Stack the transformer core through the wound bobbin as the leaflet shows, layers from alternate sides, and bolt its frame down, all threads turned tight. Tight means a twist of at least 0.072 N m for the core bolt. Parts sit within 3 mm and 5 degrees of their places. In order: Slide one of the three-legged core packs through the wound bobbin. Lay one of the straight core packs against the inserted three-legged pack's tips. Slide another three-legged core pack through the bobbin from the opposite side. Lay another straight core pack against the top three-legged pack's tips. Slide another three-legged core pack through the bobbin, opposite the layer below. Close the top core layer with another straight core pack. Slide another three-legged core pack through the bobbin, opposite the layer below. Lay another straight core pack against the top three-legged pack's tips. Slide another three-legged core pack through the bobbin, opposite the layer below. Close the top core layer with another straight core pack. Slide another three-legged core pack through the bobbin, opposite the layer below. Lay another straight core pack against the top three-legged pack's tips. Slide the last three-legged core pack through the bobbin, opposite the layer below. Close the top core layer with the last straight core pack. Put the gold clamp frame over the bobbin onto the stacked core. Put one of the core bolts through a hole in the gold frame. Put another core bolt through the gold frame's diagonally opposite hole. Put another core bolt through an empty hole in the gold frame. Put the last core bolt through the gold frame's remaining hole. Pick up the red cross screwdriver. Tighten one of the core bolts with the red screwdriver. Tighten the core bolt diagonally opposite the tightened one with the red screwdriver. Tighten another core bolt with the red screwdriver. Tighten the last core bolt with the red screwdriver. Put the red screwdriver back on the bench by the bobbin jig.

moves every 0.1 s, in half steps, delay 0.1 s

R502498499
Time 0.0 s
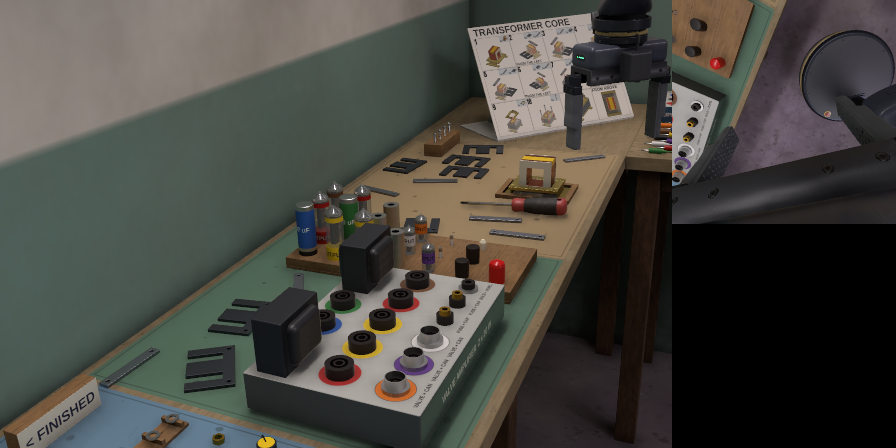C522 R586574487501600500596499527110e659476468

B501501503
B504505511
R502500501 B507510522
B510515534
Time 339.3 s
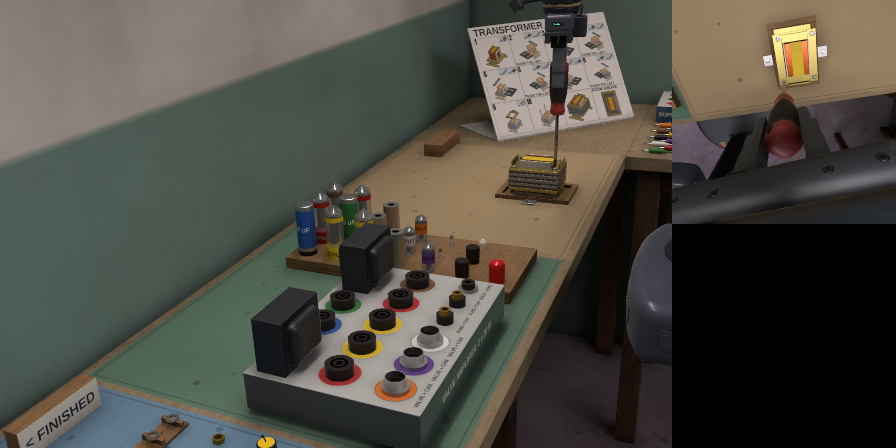C522 R597576591501600499512501599032e611488513

R501504496502380499500
R501510498502396499500
R500510500500482500500
R500504500500570500500
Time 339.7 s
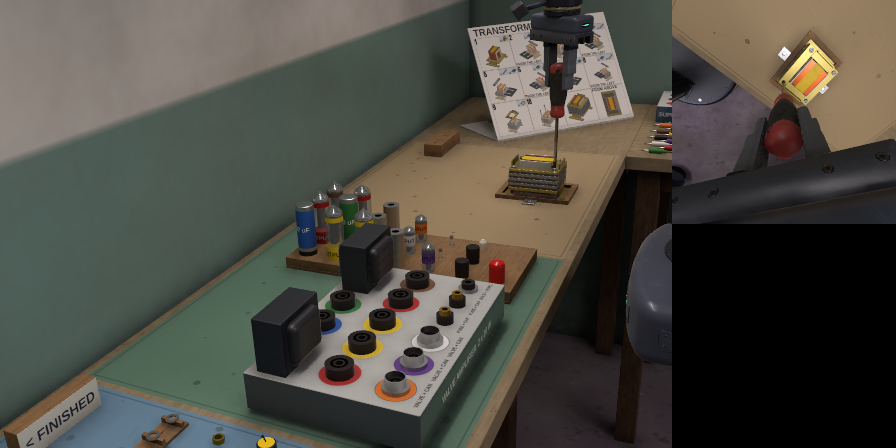C522 R597578590501600501450500587032e611487512

R500502500500612500500
R500502500500622500500
R500502500500620500500
R502502501500620500500
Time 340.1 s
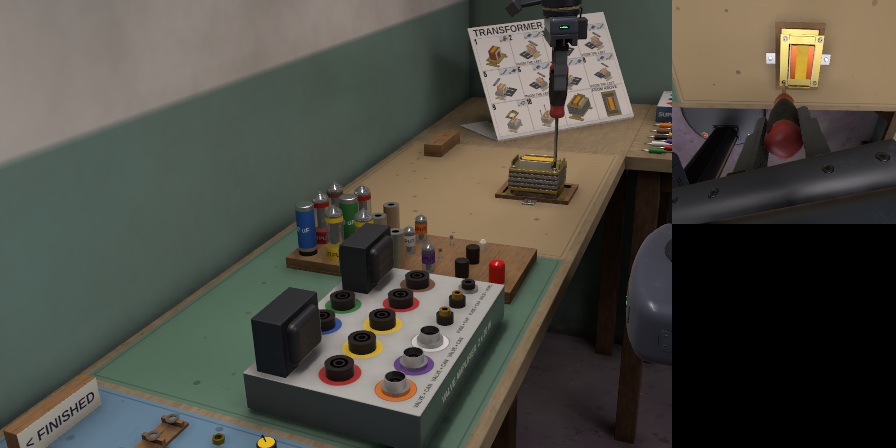C522 R597578591502600499538500593032e610488513

R502502501498622501500
R502502501500622500500
R502502499500622500500
R502502499500622500500
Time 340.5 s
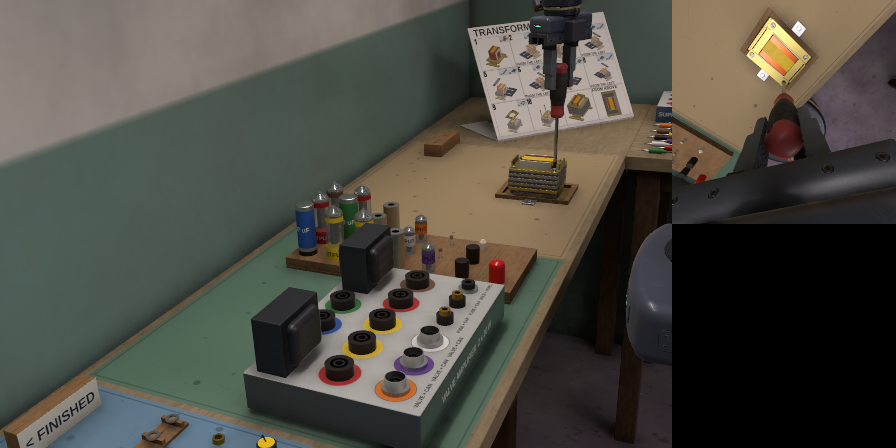C522 R597578591501600498592500540032e611488514

R502502499500624500500
R502502499500622500500
R504502499500622500500
R504502499500620500500
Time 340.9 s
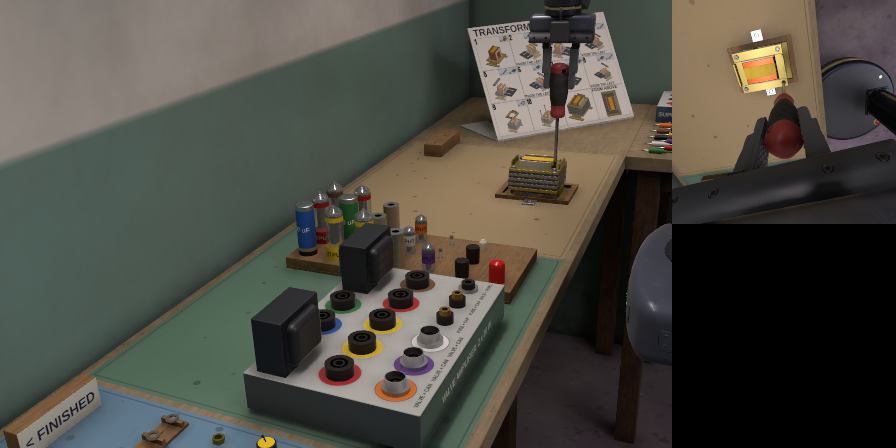C522 R597578591499600498582500443032e611488514

R501502498500622500500
R501502498500622500500
R501502498500624500500
R501502498500624500500
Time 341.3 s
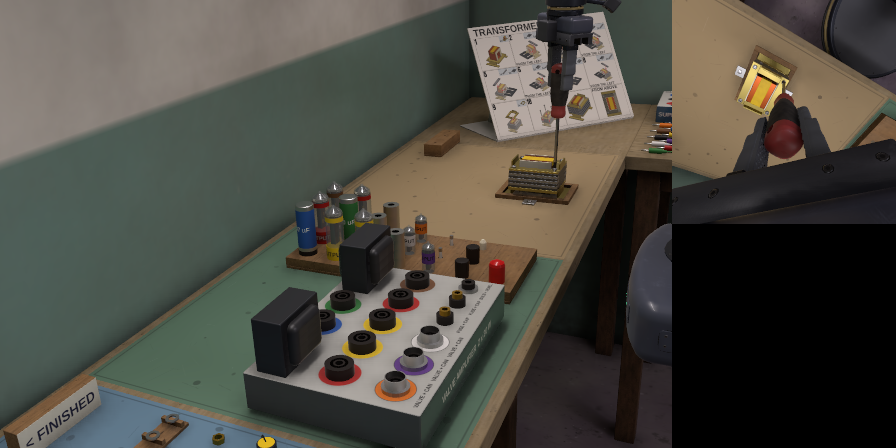C522 R597578591498600500517500402032e612488513

R501502498500622500500
R499502498500622500500
R499502498500622500500
R499502498500614500500
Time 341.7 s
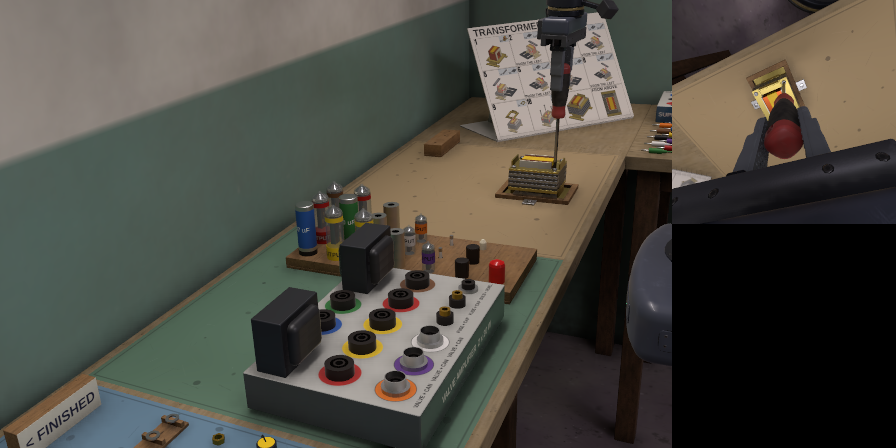C522 R597578590499600501426500433032e611487512

R500502500500572500500
hold
R502502499500506500500
hold
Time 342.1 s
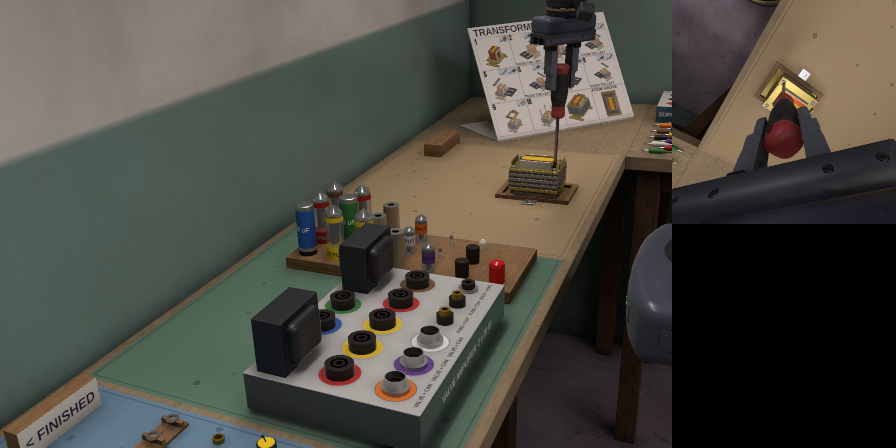C522 R597578590499600501409500459032e611487512

R502500499500494500500
R500494500501452498500
R502488499501406498500
R502488499502386499500
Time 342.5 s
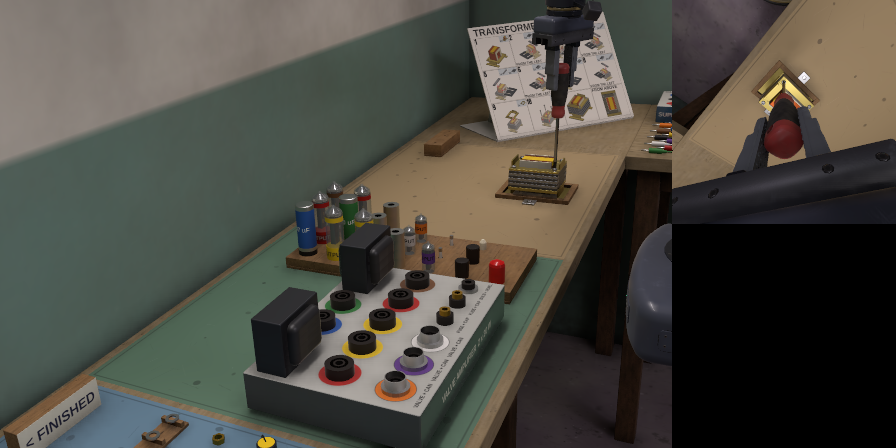C522 R597577590499600501422500438032e611487512

R502494499500382500500
R500498500500380500500
R500500500500380500500
R500500500502382499500
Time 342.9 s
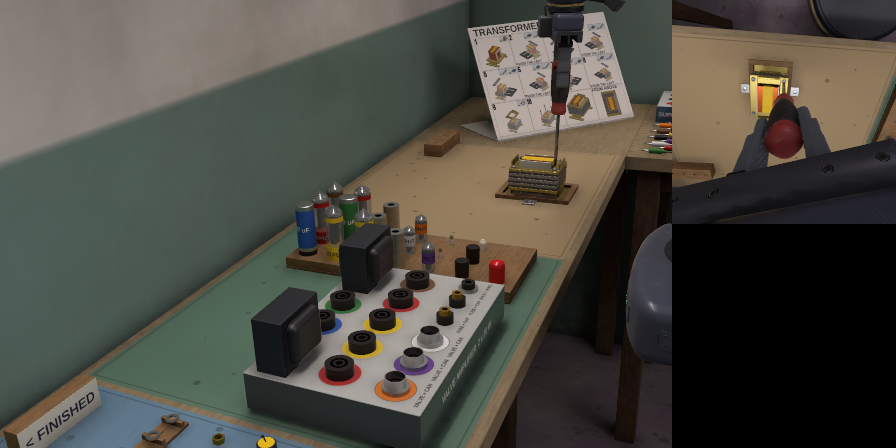C522 R597576591498600500510500401032e612487513

R500498500502382499500
R500498500500380500500
R500500500500380500500
R498500501502380499500
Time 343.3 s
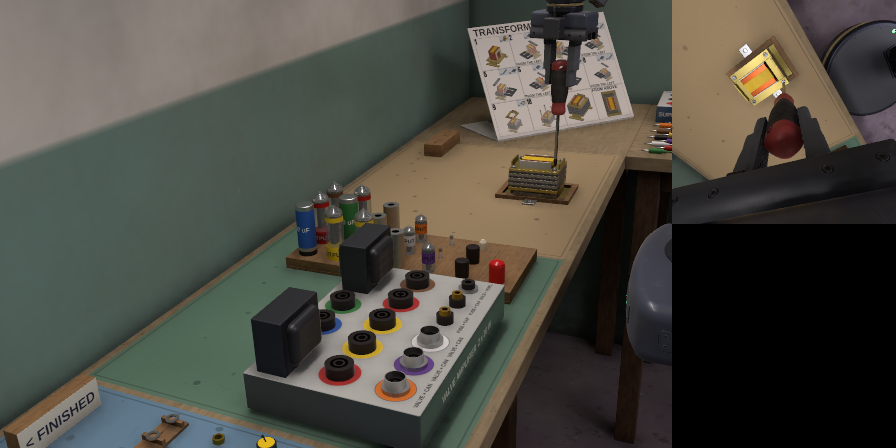C522 R597576591499600498584500446032e611488513

R498498499502380499500
R499498498502382499500
R499498498500382500500
R499498498499380498500
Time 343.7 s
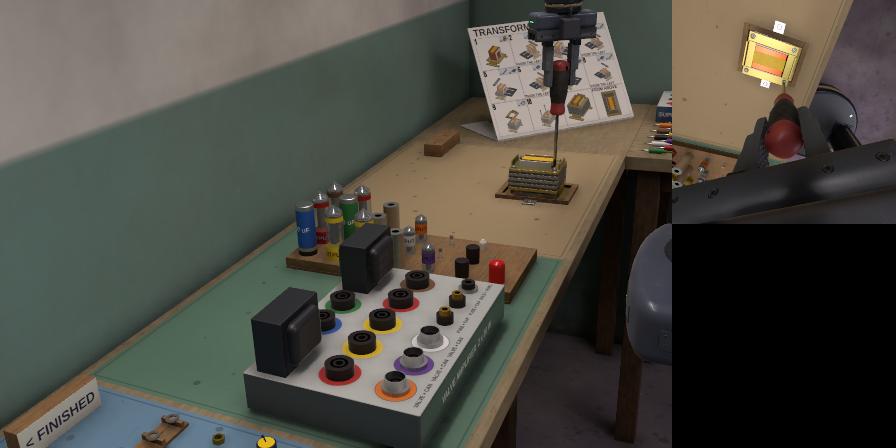C522 R597576591500600498595501532032e611488514

R499498498501380498500
R499498498502380499500
R499498496502380499500
R499500496500382500500
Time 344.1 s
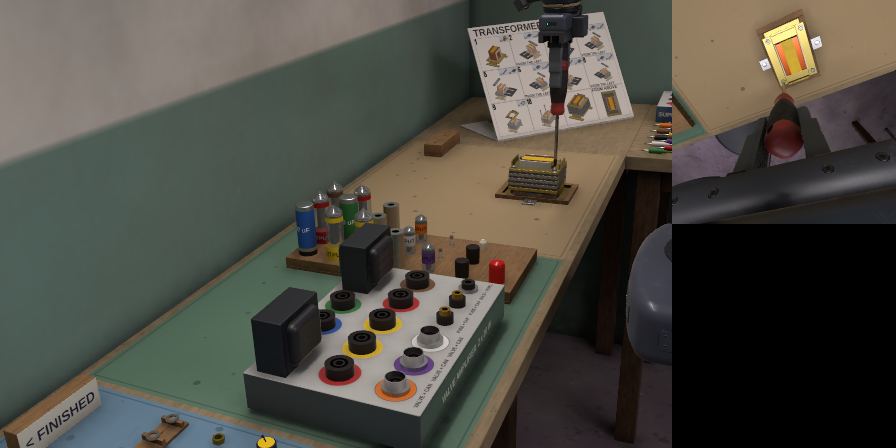C522 R597576591502600499534500594032e611487513

R499500498500380500500
R501506498502380499500
R501510498502396499500
R501508498500478500500
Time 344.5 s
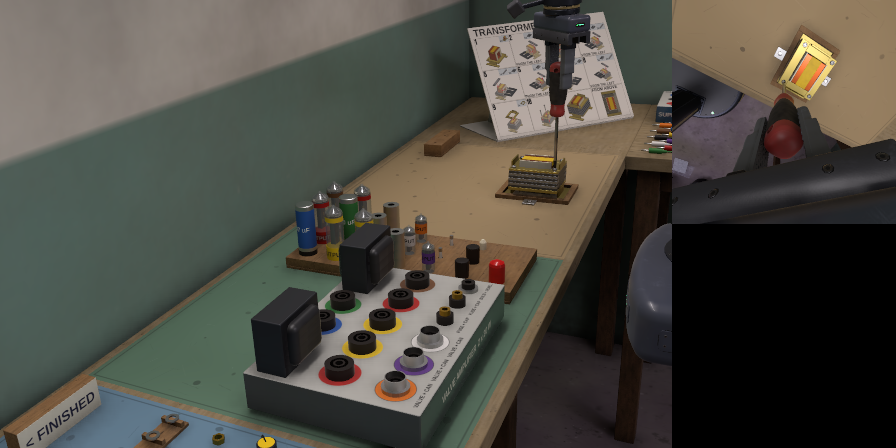C522 R597577590502600501459500591032e611487513

R500502500500568500500
R500502500500612500500
R500502500498620501500
R501502502498622501500
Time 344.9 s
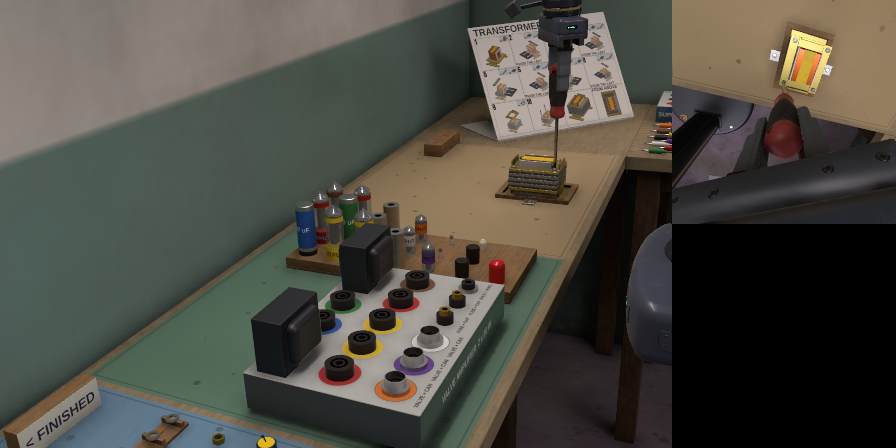C522 R597578591502600500516500599032e611488513

R500502500500622500500
R502502499500622500500
R502502499500622500500
R502502501500622500500
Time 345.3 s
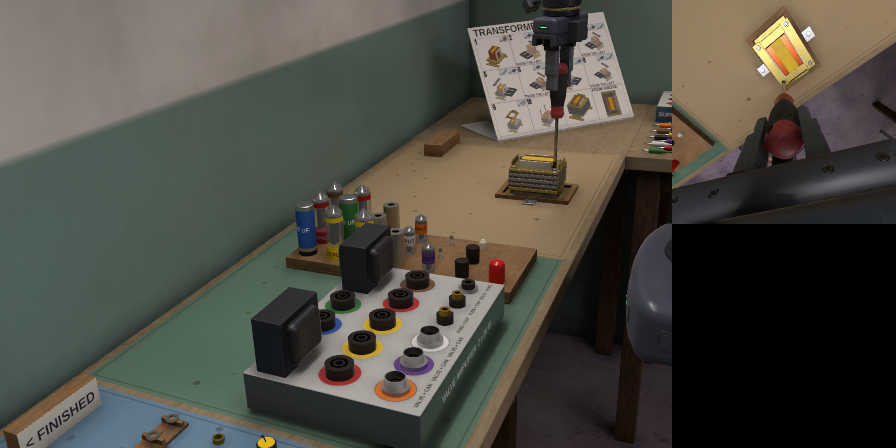C522 R597578591501600499581500558032e611488514

R502502499500620500500
R504502499500620500500
R504502499500620500500
R504502499500622500500
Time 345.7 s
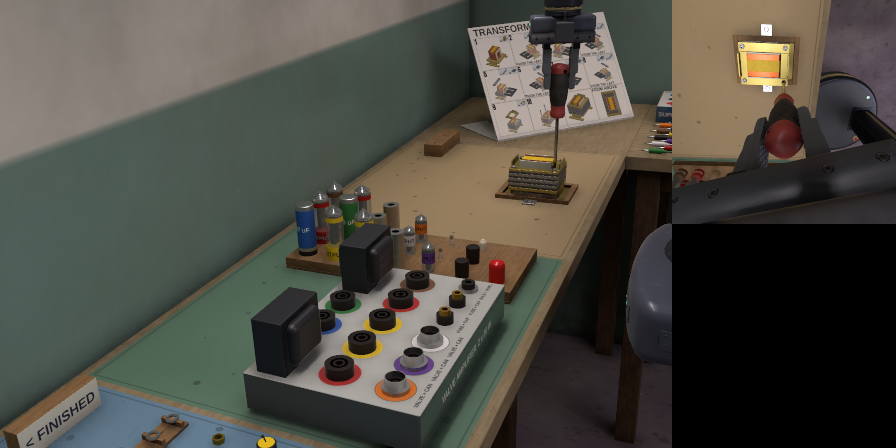C522 R597578591500600498596500473032e611488514

R502502499500620500500
R502502499500620500500
R501502498500622500500
R501502498500622500500
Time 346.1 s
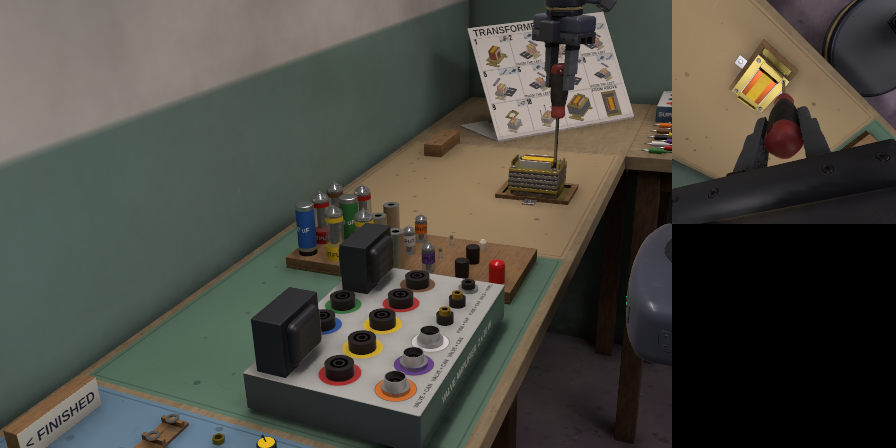C522 R597578591498600499528500404032e612488513

R501502498500620500500
R501502498500622500500
R501502498500622500500
R499502498500622500500
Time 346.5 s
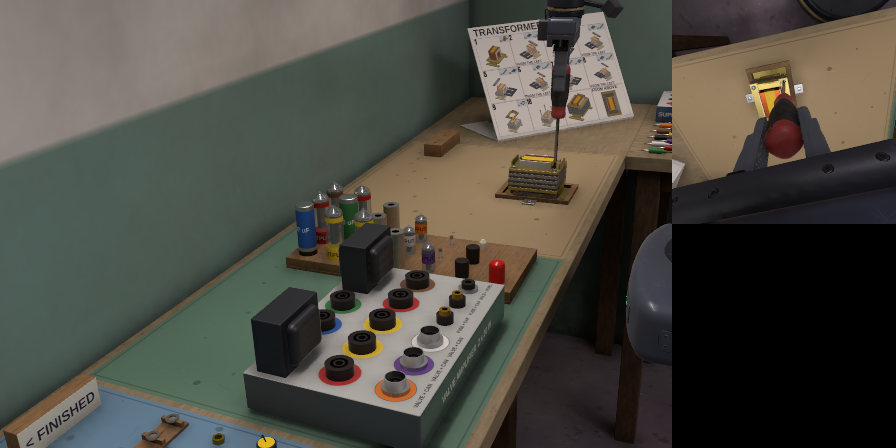C522 R597578590498600501443500418032e612487512

R499502498500614500500
R500502500500570500500
R502502499500526500500
hold
